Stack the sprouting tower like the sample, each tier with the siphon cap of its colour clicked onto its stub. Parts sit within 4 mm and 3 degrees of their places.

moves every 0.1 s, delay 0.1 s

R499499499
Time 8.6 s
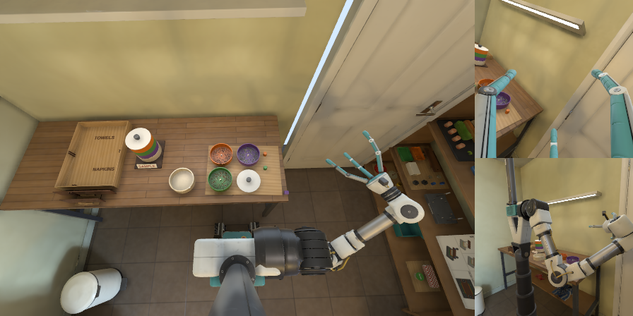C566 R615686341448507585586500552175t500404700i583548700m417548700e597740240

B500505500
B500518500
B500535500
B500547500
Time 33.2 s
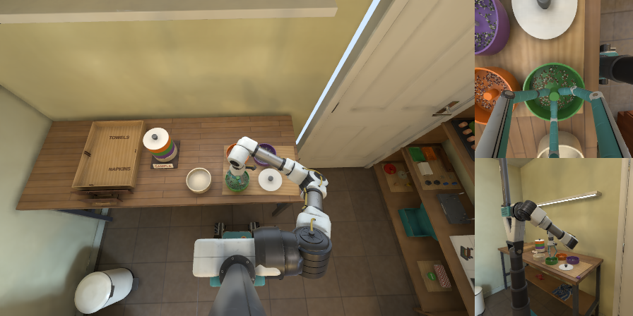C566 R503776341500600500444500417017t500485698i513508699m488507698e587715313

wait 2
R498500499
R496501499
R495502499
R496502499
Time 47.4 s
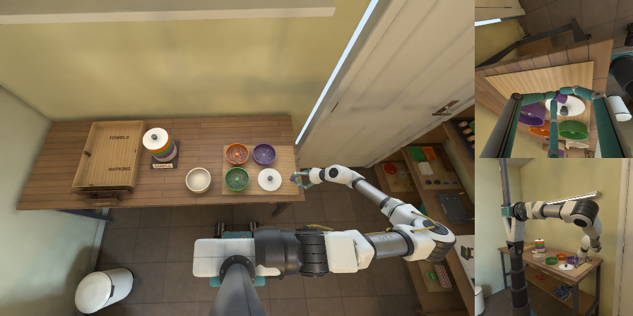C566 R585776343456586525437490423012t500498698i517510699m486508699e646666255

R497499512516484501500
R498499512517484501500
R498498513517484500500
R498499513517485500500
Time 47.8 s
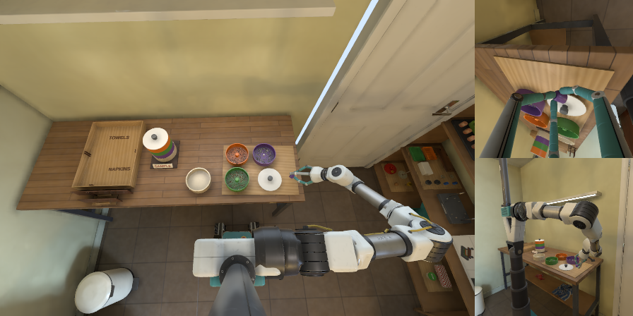C566 R584775348449580532453505412012t500498698i517510699m486508699e646668254

R498499513517486499500
R497499512518486499500
R497499512518486499500
R497499512519486499500
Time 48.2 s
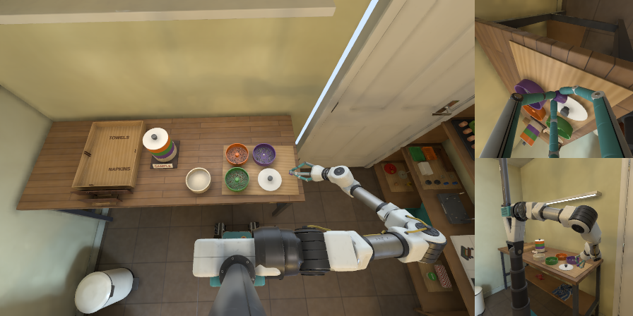C566 R583775352444574537467521408012t500498698i517510699m486508699e645672253

R497498513519487498500e495523495
R497498512519487498500e494524495
R497498513519488497500i486494495m514496495
R497499512519488498500
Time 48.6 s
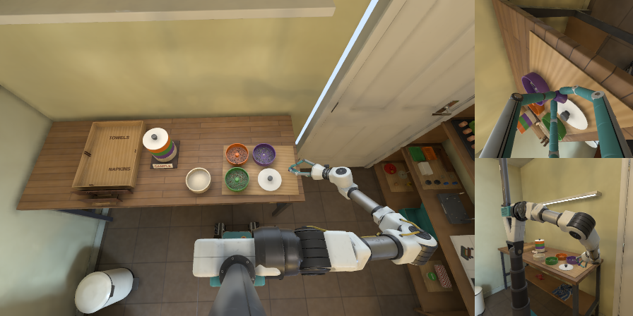C566 R582774358437565544484544412012t500499698i517510699m486508699e644679251

R497499513519488497500
R497500512519489497500
R497499512520489497500
R497499512520490497500
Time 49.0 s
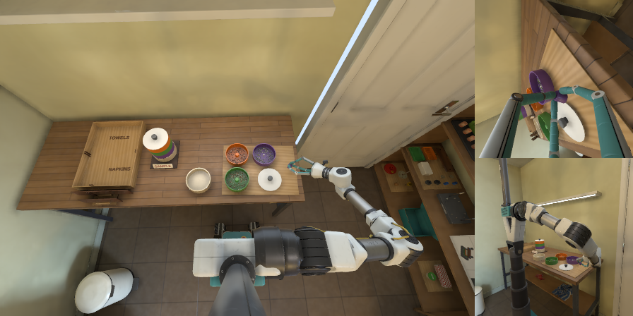C566 R581774363433556548498564423012t500499698i517510699m486509699e640689249

R498499512520490496500
R497499513520491496500
R497499513521491496500t500505498i485495495m514494495
R497499513521492496500
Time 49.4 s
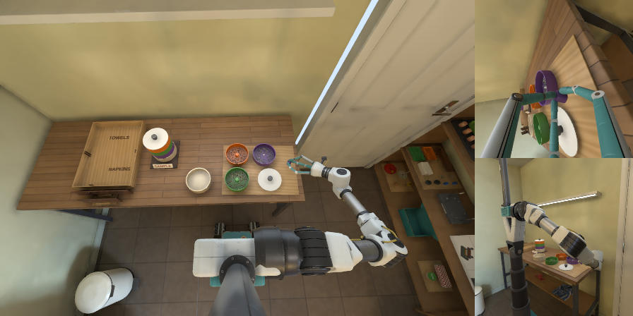C566 R580774368429547552509580441012t500499698i517510699m486509699e636700248

R497499512521492496500
R497499512521493496500
R497501512521493496500
R497505511519494496500
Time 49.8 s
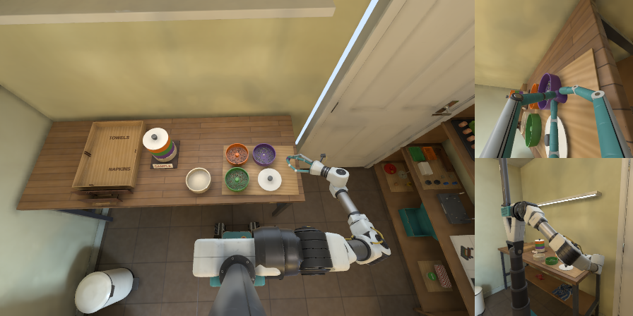C566 R580773373425536556518592464012t500499698i517510699m486508699e629711249

R498513509515496496500
R498521506510498497500
R498523502
R498518500
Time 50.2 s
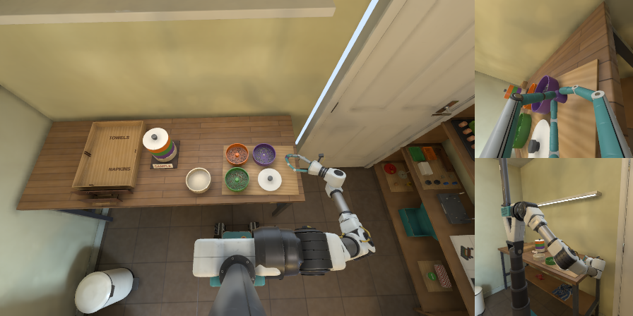C566 R579778376424529558523596481012t500498698i517510699m486508699e621720252

R499510499
hold
hold
hold
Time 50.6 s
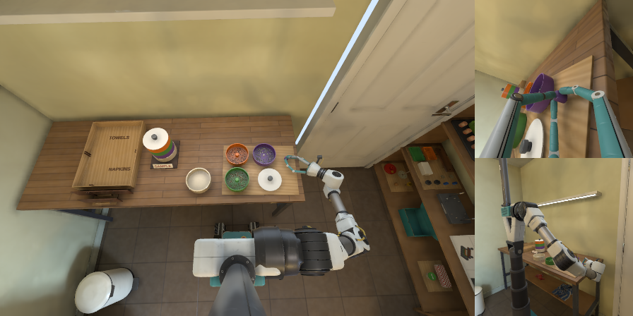C566 R579782376424529558523596482012t500498698i517510699m486508699e619723253

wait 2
Ri484496495
hold
R499498499500499500500
Rt500504499i486495496m516495495
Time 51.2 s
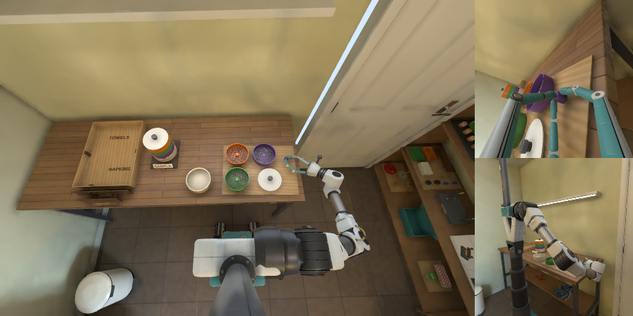C566 R579782376424529558523596482012t500499698i516511699m486508699e619723253

Ri486494496
Ri486493495
Rt500505498m516496495
R499500499i485493495
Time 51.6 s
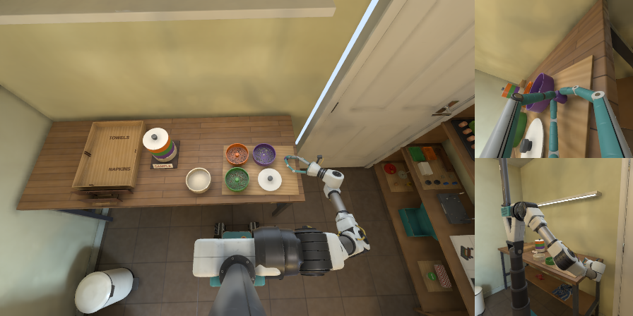C566 R579782376424529557523596482012t500498699i516511699m486507699e619723254

R499502499501500500500
R499503499
R498502499i486494495
R499501499
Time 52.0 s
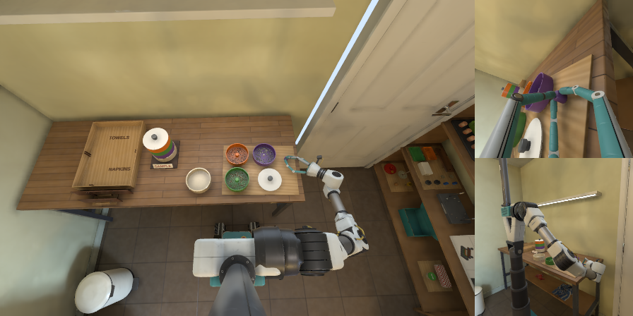C566 R579783376423529558523596483012t500498698i517511699m486508699e618724254

R499501499i485494495
R499501499
R499501499
R499501499
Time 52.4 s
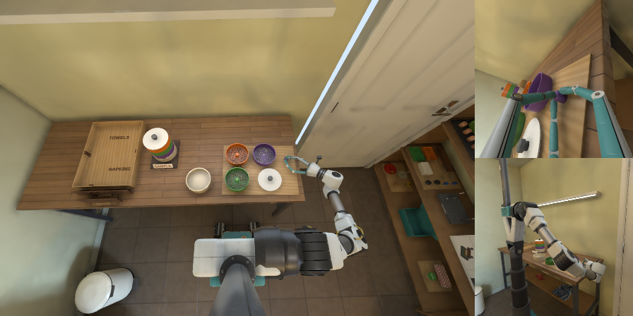C566 R579784376423529558523596483012t500498698i517510699m486508699e617724254

R499501499m516496494
hold
hold
Rt500505498m515496495
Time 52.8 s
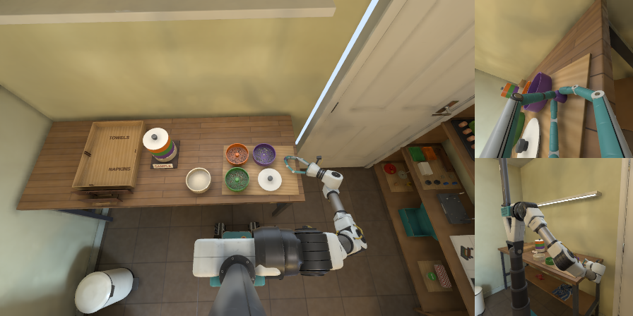C566 R579785377423529558523596483012t500498698i517510699m487508698e617725255

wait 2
Rt500503499i492498498m508498498
Rt500501500i500500501m501500500
Rt500499500i501501500m499501500
Rt500498500i501501500m499501500
Rt500498499i501502499m498501499
Rt500498500i502502500m498502500
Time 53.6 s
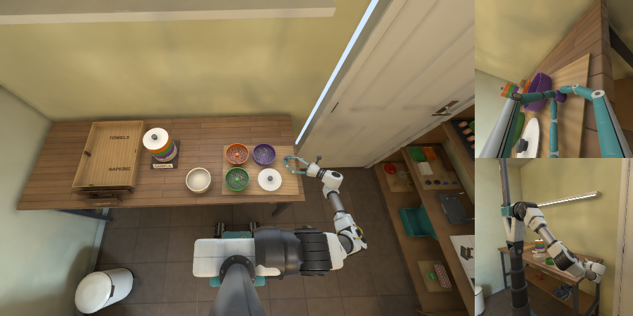C566 R579785376423529558523596483016t500496699i519510699m485509699e617725255

Rt500486500i507505500m493505500
Rt500478501i512507501m488507501
Rt500479501i512507501m488507501
Ri506504500m494503500
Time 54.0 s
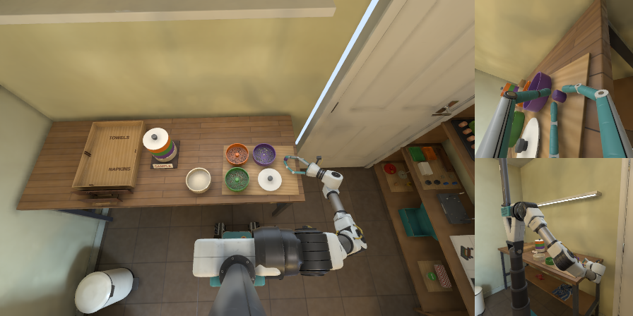C566 R579785376423529558523596483036t500482699i525515699m478513699e617725255

Ri501501500m499500500
R499499499m502499500
R500497498m502499500
R502493496
R506489493
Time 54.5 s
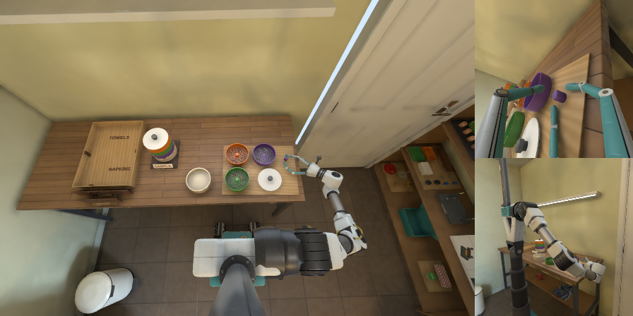C566 R579785376423529558523596483051t500470700i531518699m473516699e617725255

R511485490i499499500
R514482488500500499500i498499500
R516481486500500497500i497498500
R512482489500498492500i496498500
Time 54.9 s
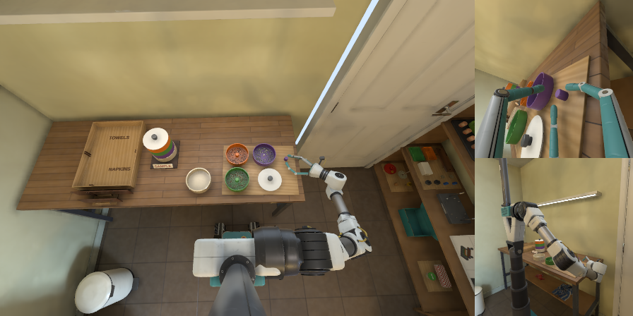C566 R583781374424529558523596483051t500470700i530517699m473515699e620722251

R506486493500497487500
R499490499500495482500i498499500
R495493502500495480500
R494494503500494479500
